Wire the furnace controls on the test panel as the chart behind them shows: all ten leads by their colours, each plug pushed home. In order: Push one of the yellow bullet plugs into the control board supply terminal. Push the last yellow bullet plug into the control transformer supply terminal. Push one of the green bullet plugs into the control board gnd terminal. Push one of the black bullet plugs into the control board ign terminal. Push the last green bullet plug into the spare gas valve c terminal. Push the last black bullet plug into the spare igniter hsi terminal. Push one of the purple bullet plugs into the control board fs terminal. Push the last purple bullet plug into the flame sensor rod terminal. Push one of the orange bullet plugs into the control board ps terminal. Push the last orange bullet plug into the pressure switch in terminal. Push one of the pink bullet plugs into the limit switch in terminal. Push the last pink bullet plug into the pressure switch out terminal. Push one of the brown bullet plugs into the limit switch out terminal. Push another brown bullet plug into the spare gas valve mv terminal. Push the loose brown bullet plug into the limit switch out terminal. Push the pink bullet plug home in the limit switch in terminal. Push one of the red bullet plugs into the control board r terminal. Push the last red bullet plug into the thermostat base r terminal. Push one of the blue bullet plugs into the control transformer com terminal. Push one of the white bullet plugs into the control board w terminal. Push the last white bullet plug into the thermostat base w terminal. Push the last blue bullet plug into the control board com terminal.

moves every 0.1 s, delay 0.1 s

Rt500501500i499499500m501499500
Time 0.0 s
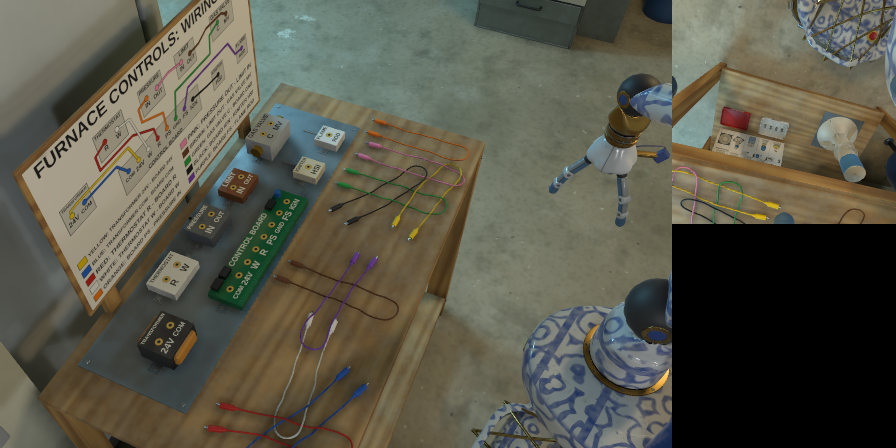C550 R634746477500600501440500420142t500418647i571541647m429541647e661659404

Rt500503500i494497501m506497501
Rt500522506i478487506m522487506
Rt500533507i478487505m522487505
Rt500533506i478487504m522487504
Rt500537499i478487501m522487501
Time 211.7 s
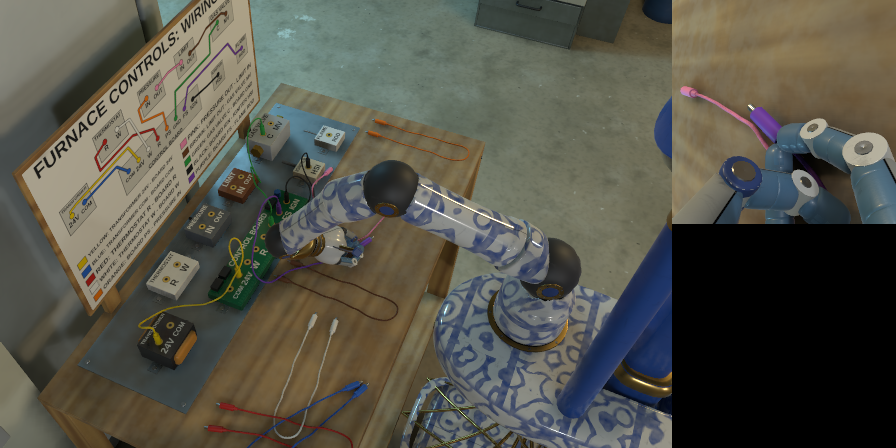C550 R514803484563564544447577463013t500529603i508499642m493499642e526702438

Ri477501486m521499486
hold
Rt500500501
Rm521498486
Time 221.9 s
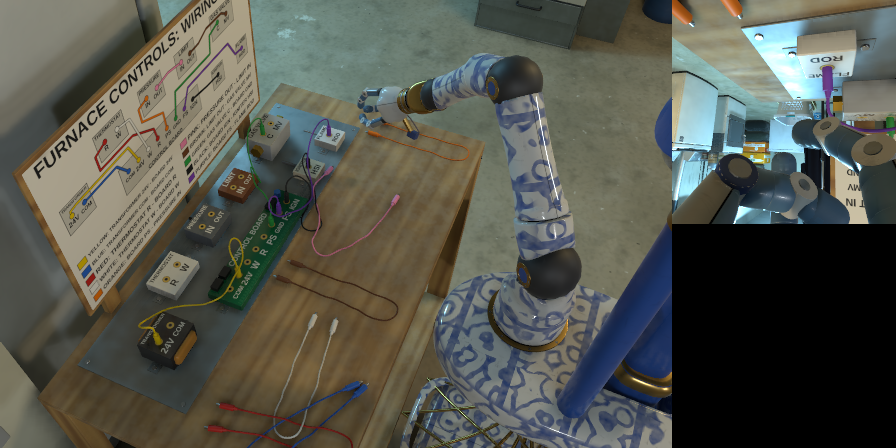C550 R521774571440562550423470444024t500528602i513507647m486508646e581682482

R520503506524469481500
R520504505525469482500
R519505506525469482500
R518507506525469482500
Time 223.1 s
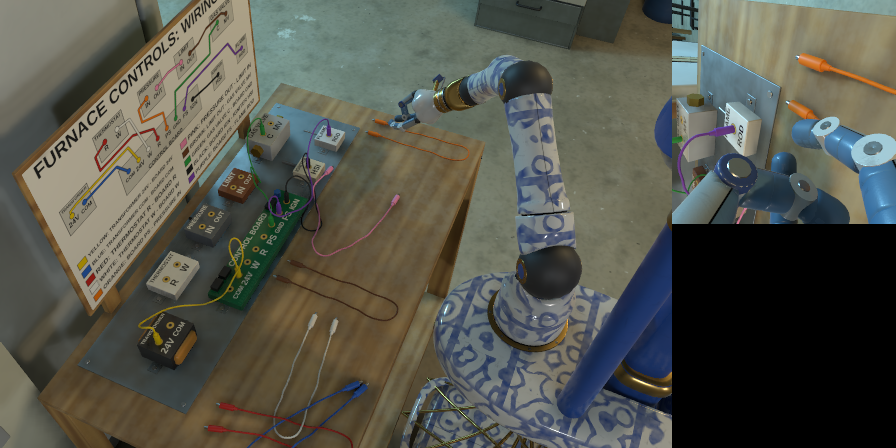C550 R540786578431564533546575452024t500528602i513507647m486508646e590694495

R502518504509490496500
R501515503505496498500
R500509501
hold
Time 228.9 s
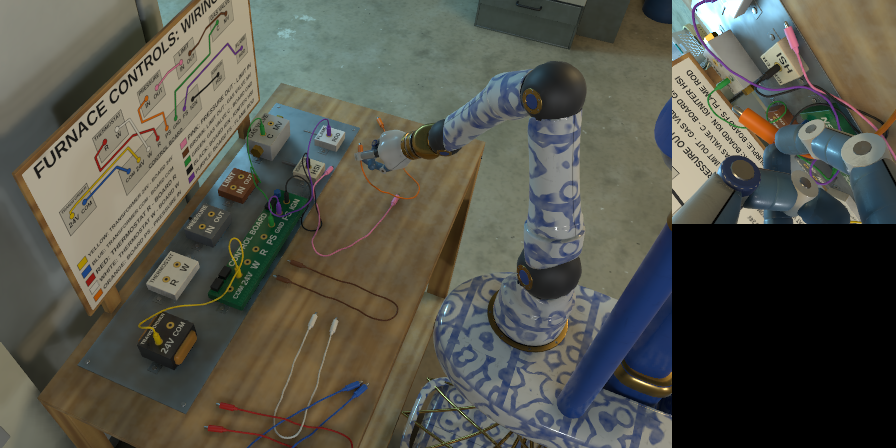C550 R516766517436564542476535409012t500528602i507499642m493498642e586663453

R483495439473529519500
R481496440474529520500
R478497442474529519500
R474497444474529519500
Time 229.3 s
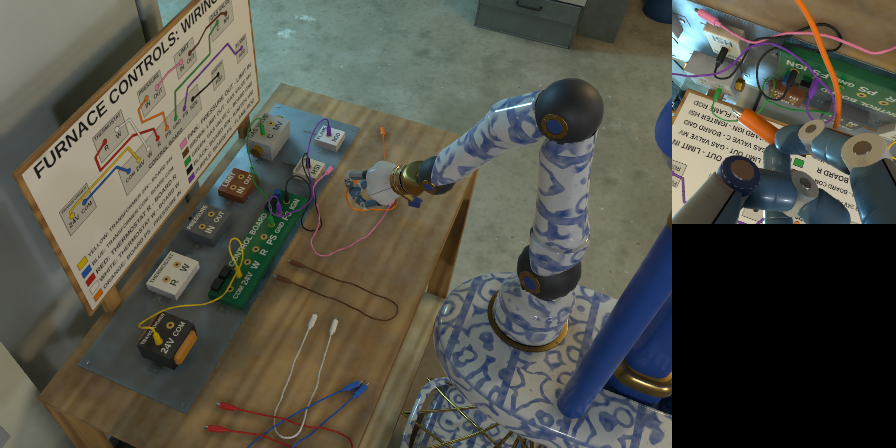C550 R509764492436563545435488425012t500528602i507499642m493498642e588659437

R467499448474529520500
R460500457474529521500
R452504477474529521500e465509517
R446507498474529521500e457515528
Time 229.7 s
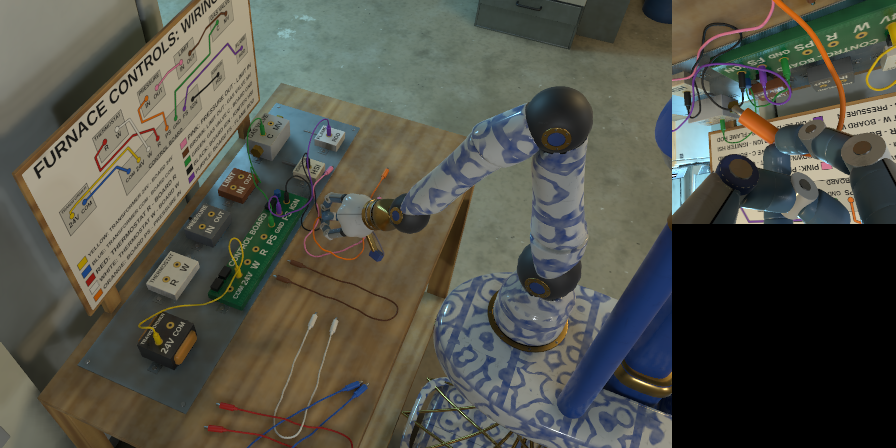C550 R494763471438562548422445470012t500528602i506499642m493498641e583659433

R444511517475529522500
R447514528477527522500
R453519531481522518500
R460523529486515513500
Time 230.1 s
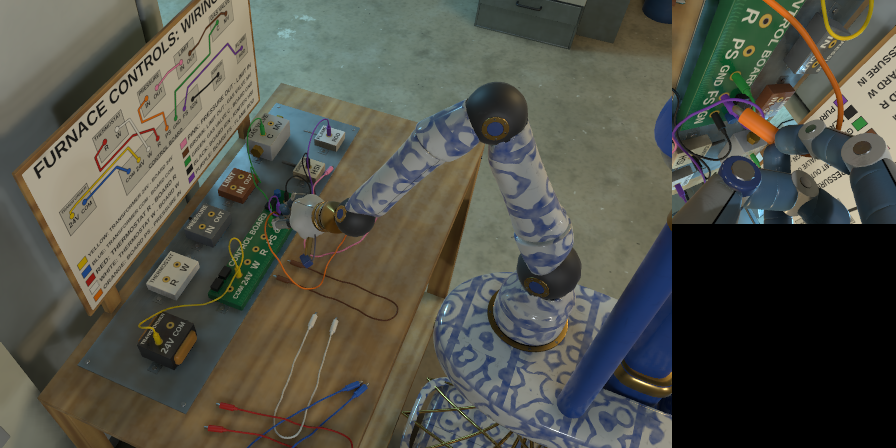C550 R471769478440561551442422525012t500528602i506499642m493498642e564668446

R470526522492509509500
R480526517497504505500
R488522512
R494517508
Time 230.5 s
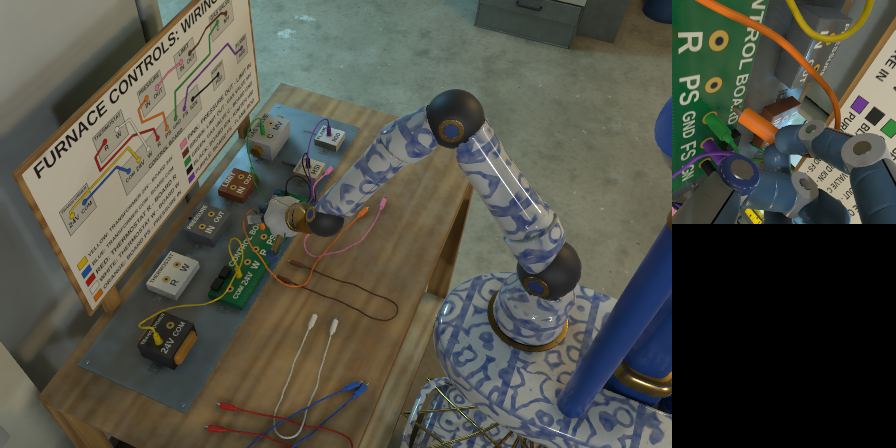C550 R459780486440561552454421540012t500528602i506499642m493498642e551679456

R498509504
hold
R501500501
hold
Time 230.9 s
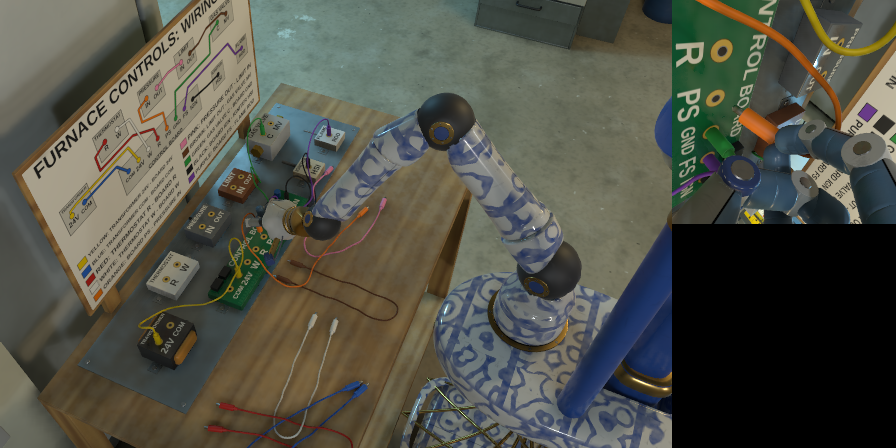C550 R457783487440560552454420539012t500528602i506499642m493498642e548683458

hold
hold
hold
R501500501
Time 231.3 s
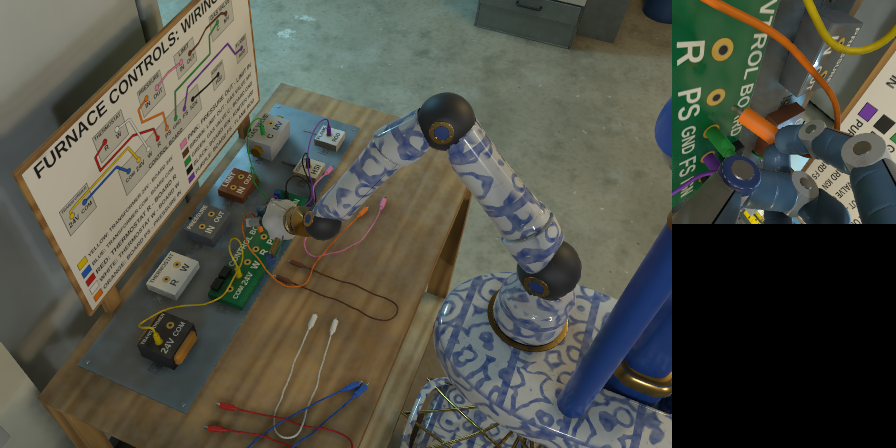C550 R458783488439560552454420539012t500528602i506499642m493498642e548683458

hold
hold
hold
hold
R500504502e499504505
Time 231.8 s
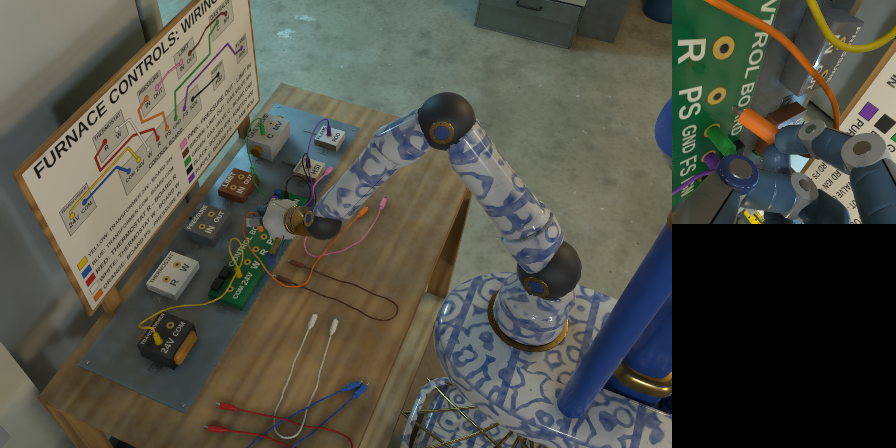C550 R458783488439560552454420539012t500528602i506499642m493498642e548683459

R500507503e498507507
R500508504
R500507502501500500500
R500507502
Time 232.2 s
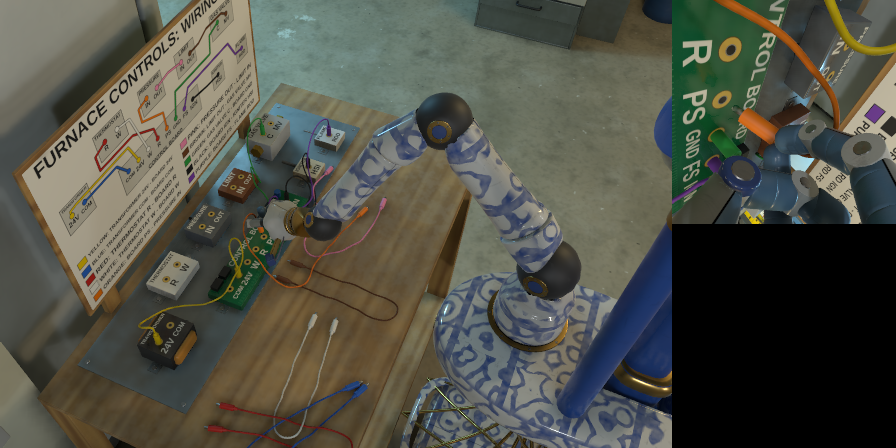C550 R458786489440560552454420539012t500528602i506499642m493498642e547685461

R500506502
R501505501
R501505500
R500505500
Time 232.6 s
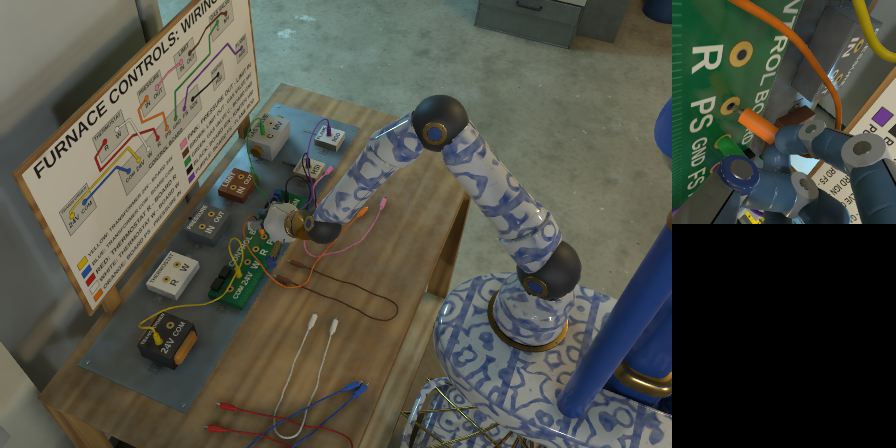C550 R458788490440560553454420538012t500528602i506499642m493498642e546687462

R500504500
R503503497
R505502495
R507502494
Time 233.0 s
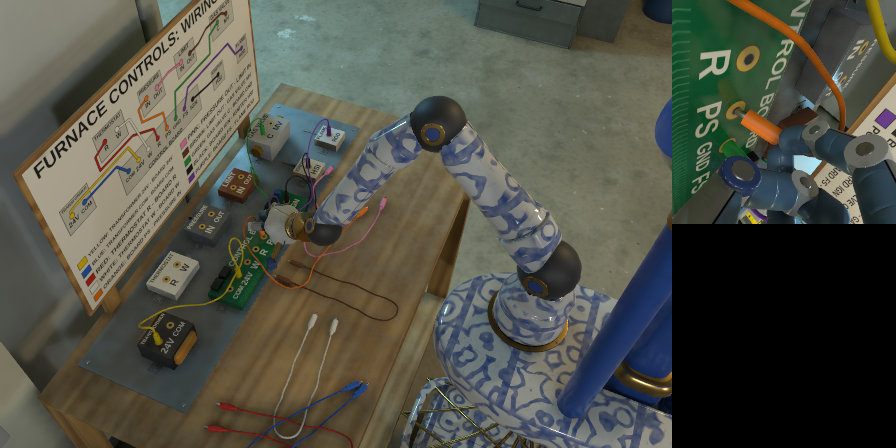C550 R458789490440560553454420538012t500528602i507502642m494501642e546688462

R507503494
R506508495
R506512495
R505513495i486494491m515492489
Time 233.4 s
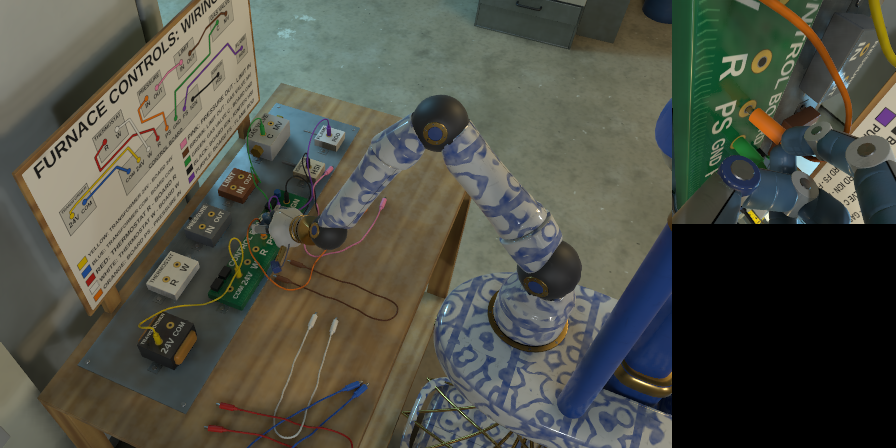C550 R461790488439559553455419538013t500528602i507504643m494504643e546687462

R503512495t500500501i486491490m515489488
R501509498499500498500i486490490
R499506501
R498502502
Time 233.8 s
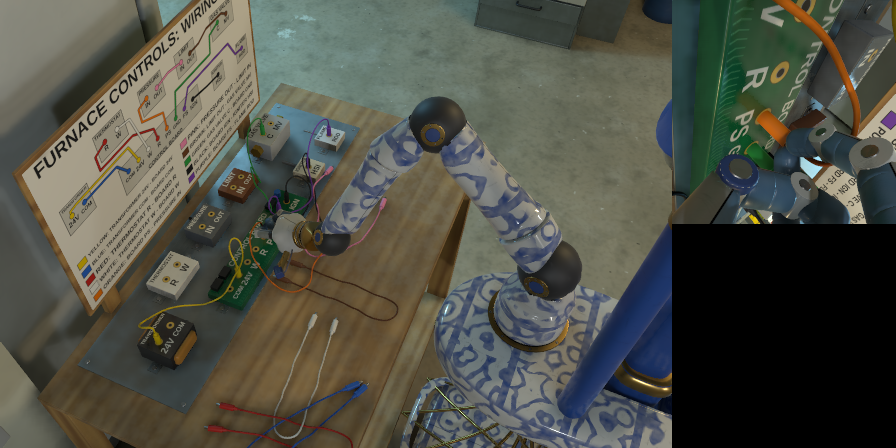C550 R462792486439559553455419538015t500528602i507506643m493506644e545688462

R498499502
R498496501
R499495501
R499496500
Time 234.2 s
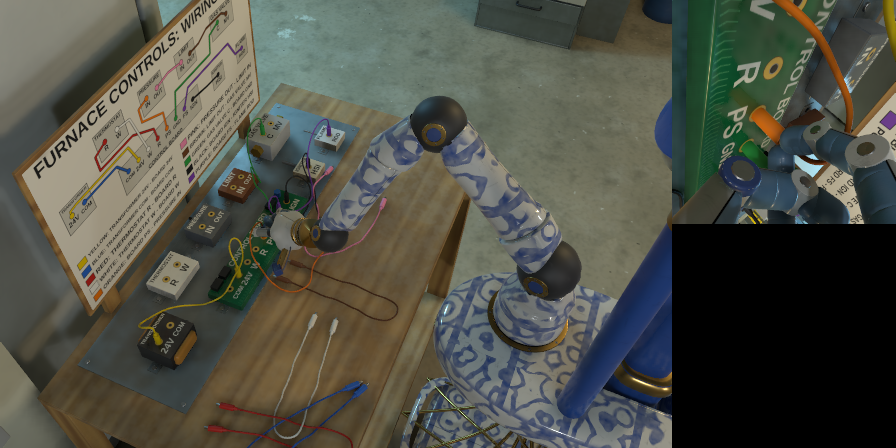C550 R461791487440560553454420538012t500528602i507501642m493501642e546687461

R500497500
hold
hold
Ri512507503m488507503
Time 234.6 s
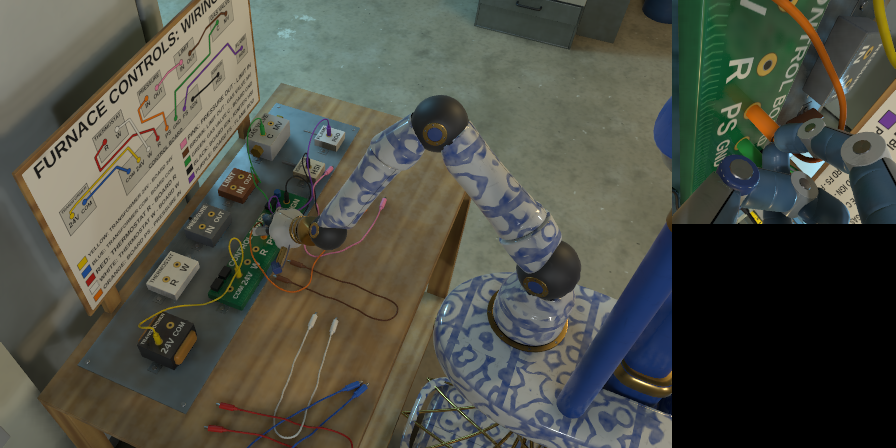C550 R461790487440560553454420539013t500528602i507498642m493498642e546687461

Ri511507502m489507502
Ri510507501m489506501
Rt500500499i508506503m492506503
Rt500500498i501504503m499504503
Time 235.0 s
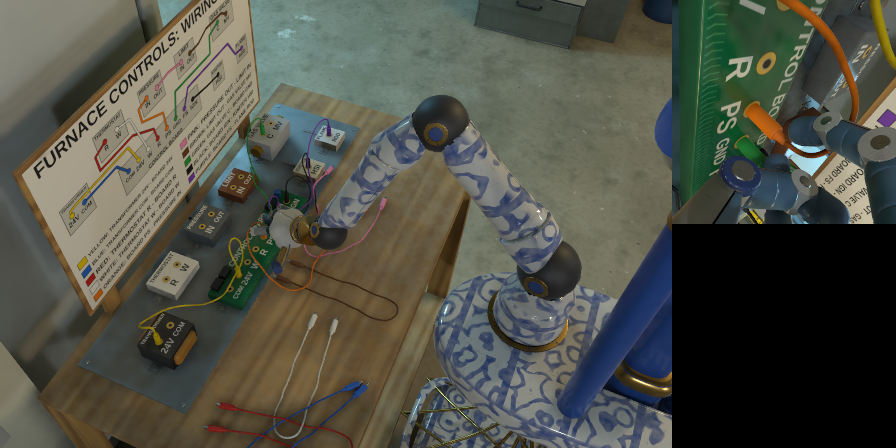C550 R461790487440560553454420538025t500528603i516504643m484503643e546686461

Ri498503503m503503503
Ri496501502
Rt500500501i496500501
Rm502500500
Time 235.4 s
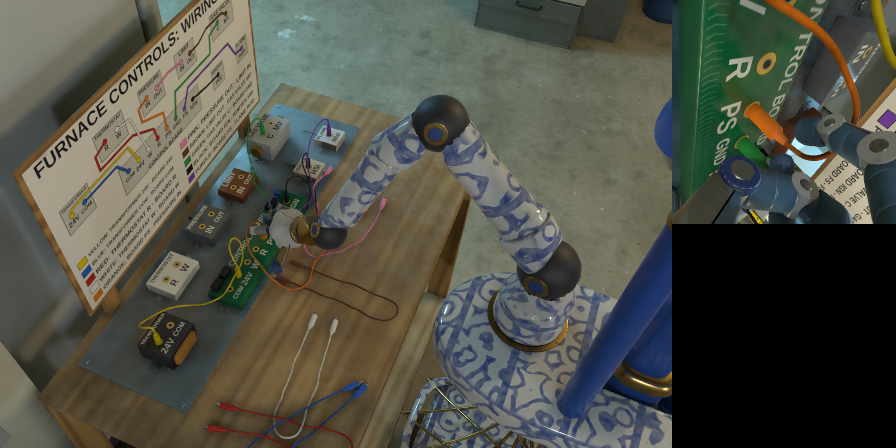C550 R461790487440560553454420538025t500528601i515507646m485507646e546686461

hold
Rt500500501
hold
R501499499i500501500
R506494495
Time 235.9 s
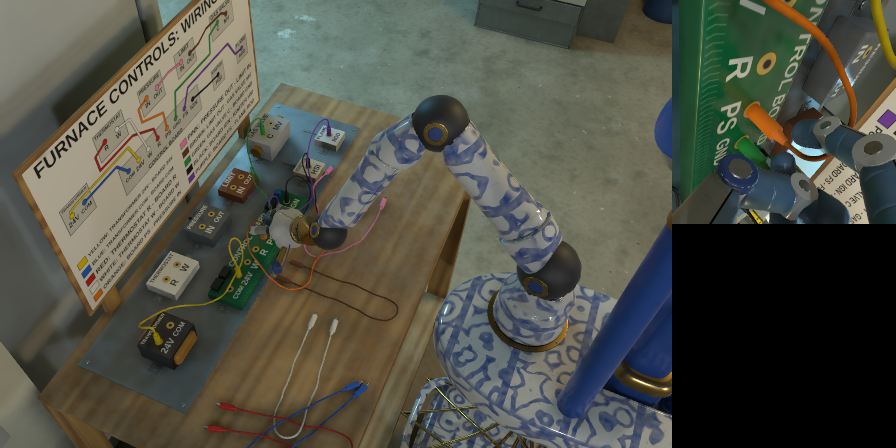C550 R461790487440560553454420538024t500528602i514507647m486507646e546686461

R512488491
R520480488497504502500e518480493
R524475487493509504500
R523478492487518509500
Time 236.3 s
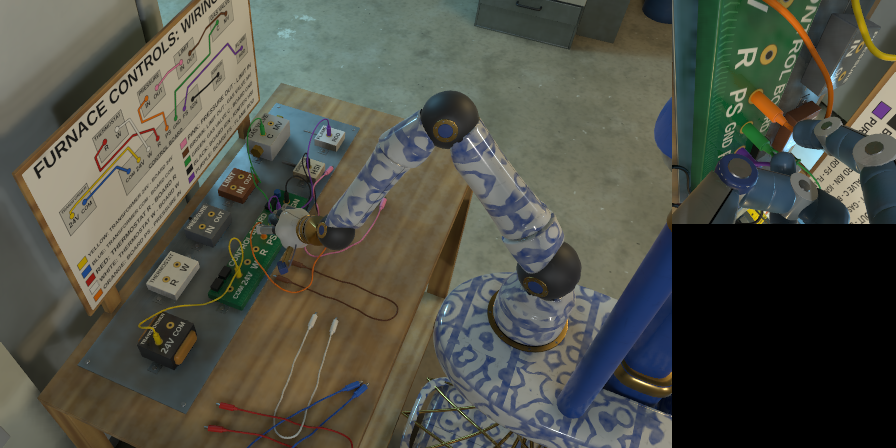C550 R466785484440560553455420541024t500528603i513508647m486507646e551681458

R518483496481527513500
R514487501479533515500
R513489504479535516500
R513492505481536517500
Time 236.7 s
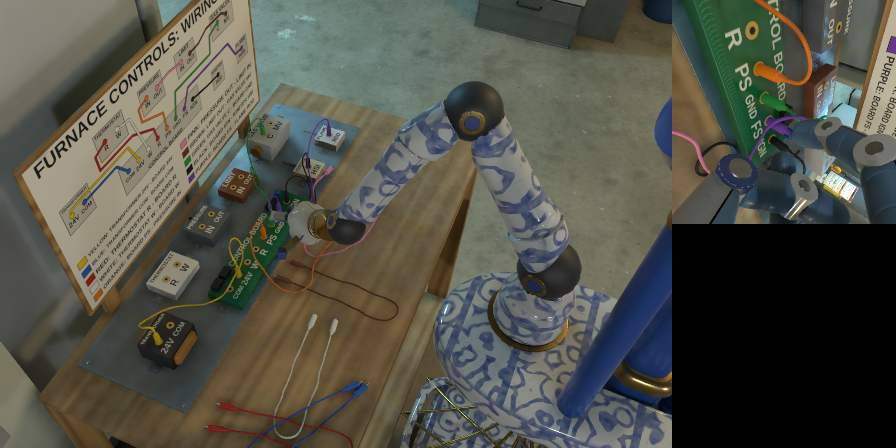C550 R474777482449564557488429570024t500528602i514508647m486507646e558674455

R513494504482536517500
R514496504484536517500e502500502
R514498505486537517500
R514499506488537517500
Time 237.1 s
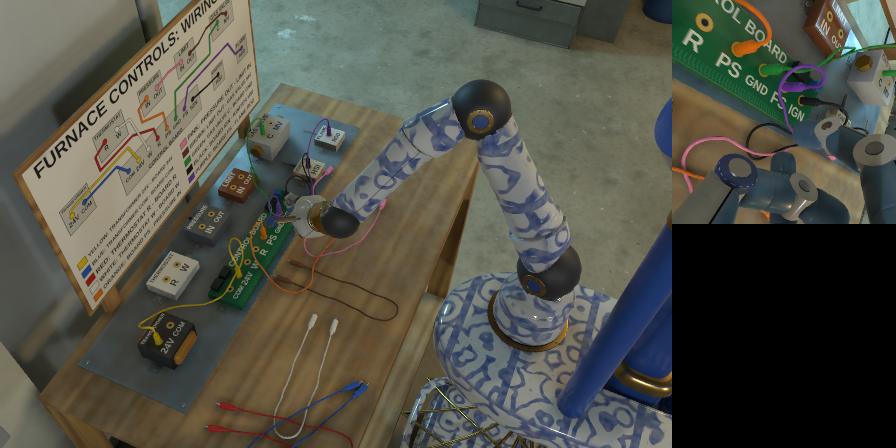C550 R481774484463569562544455577024t500528603i514508647m486507646e560673454

R514500504490537517500
R515500504491538517500
R514501504493538518500
R514502504495538518500
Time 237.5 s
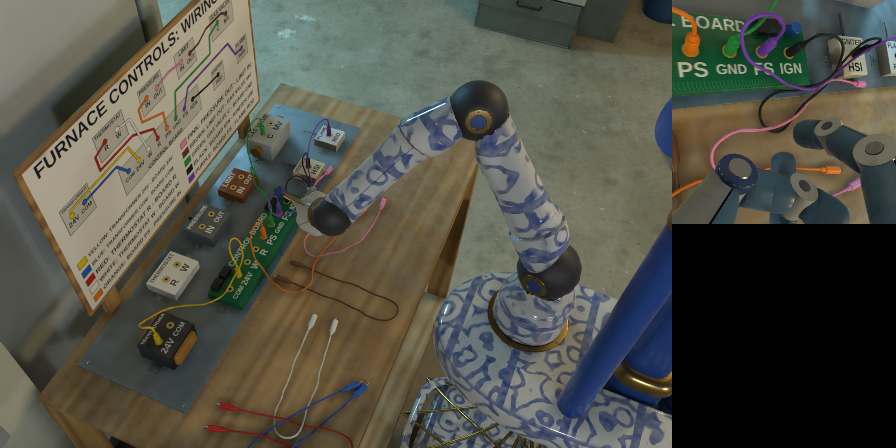C550 R488774486481573566588483544024t500528602i514508647m486507646e559673454

R514503504497539517500
R514504505499539518500
R513505505501538518500e489509503
R513506505503538518500
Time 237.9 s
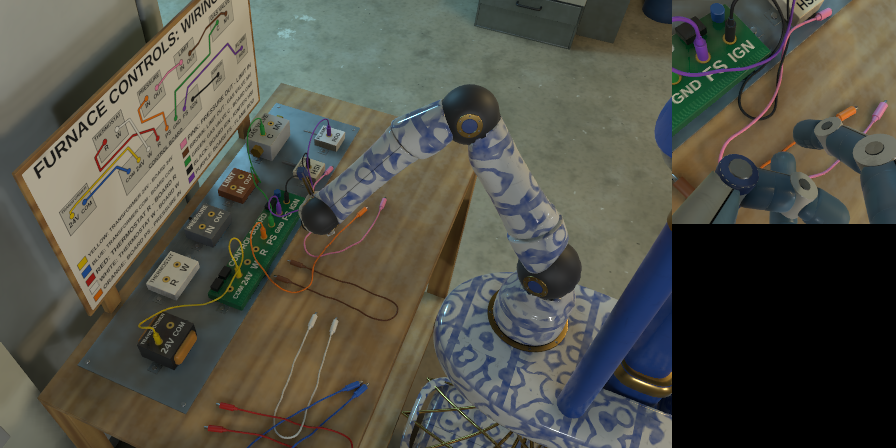C550 R494776488499574567599511489024t500528603i514508647m486507646e555675454

R512508505504538518500
R511509504506538518500
R511509505508538519500
R511510505510538519500
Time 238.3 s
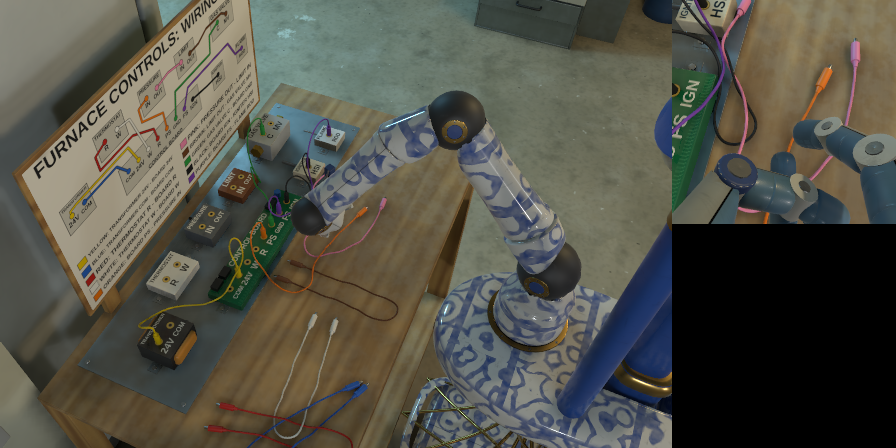C550 R500779490517573567571537441024t500528602i514508647m486507646e550679454

R510511505511537519500
R509512505513536518500
R509512506515535518500
R508512505515533517500
